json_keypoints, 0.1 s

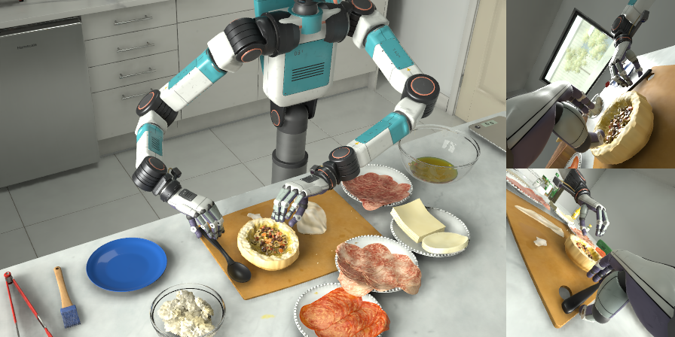R 329 -459 34, 36 21 -91, 75 52 41, 50, tips 6 12 122, 21 77 123, 4 77 123, -12 78 120, -28 79 107. L 443 -305 99, 26 -58 -77, 7 81 -58, 44, tips 16 -18 122, 21 -77 123, 4 -77 123, -12 -78 120, -28 -79 107. Camera 1549 -1045 1158, -71 42 -56, 49 87 2
{"right": {"points": [286.1, -483.7, 143.4, 302.7, -477.3, 19.6, 355.1, -440.4, 48.5], "thumb": [6.4, 11.6, 122.3], "index": [21.1, 76.9, 122.9], "middle": [4.1, 76.9, 122.5], "ring": [-12.4, 77.9, 119.8], "little": [-27.7, 78.8, 106.8]}, "left": {"points": [412.5, -235.4, 191.4, 445.6, -279.3, 80.1, 441.3, -330.7, 117.3], "thumb": [15.5, -18.1, 121.9], "index": [21.2, -76.6, 122.9], "middle": [4.1, -76.9, 123.0], "ring": [-12.4, -77.7, 119.7], "little": [-27.8, -78.9, 107.0]}}

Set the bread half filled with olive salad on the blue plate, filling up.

{"right": {"points": [288.2, -475.4, 169.4, 312.9, -474.3, 48.3, 353.8, -439.1, 71.2], "thumb": [23.4, 23.0, 120.7], "index": [21.1, 77.0, 122.9], "middle": [4.1, 76.6, 121.9], "ring": [-12.4, 77.7, 119.8]}, "left": {"points": [412.7, -234.6, 191.7, 445.9, -278.5, 80.3, 441.5, -330.1, 117.8], "thumb": [15.4, -18.4, 121.9], "middle": [4.1, -77.1, 123.0], "ring": [-12.5, -77.5, 119.7], "little": [-27.7, -79.1, 107.7]}}
